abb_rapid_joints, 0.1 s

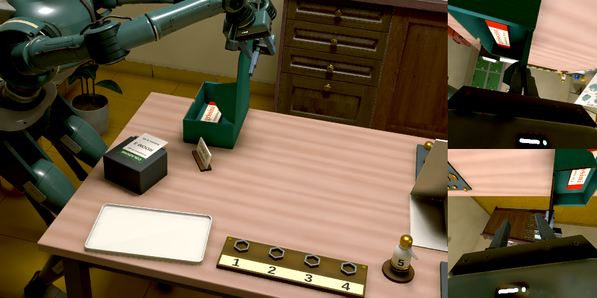R joints 114 23 -97 59 -63 71 125, 635 -89 278, 34 44 -83, -94 8 -35, 52. L joints 87 26 -81 57 -45 73 109, 591 47 149, -7 -82 -57, 100 -8 -1, 6. Torso joints 279. Base. Camera 781 -1567 977, -13 82 -56, 98 18 4
T_ROB_R: MoveAbsJ [114.4,23.4,-97.1,58.5,-62.9,71.4,125.3], vmax, fine, tool0;
T_ROB_R: g_MoveTo 51.8;
T_ROB_L: MoveAbsJ [87.2,26.4,-81.1,56.9,-45.0,72.7,109.5], vmax, fine, tool0;
T_ROB_L: g_MoveTo 6.5;
Set_torso [278.6];
Set_base [0.0,0.0,0.0];

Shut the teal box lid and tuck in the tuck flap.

T_ROB_R: MoveAbsJ [113.9,15.5,-96.9,53.6,-63.4,70.2,128.3], vmax, fine, tool0;
T_ROB_L: MoveAbsJ [87.2,26.5,-81.1,57.0,-44.9,72.7,109.5], vmax, fine, tool0;
T_ROB_L: g_MoveTo 0.2;
Set_base [0.0,0.1,0.0];
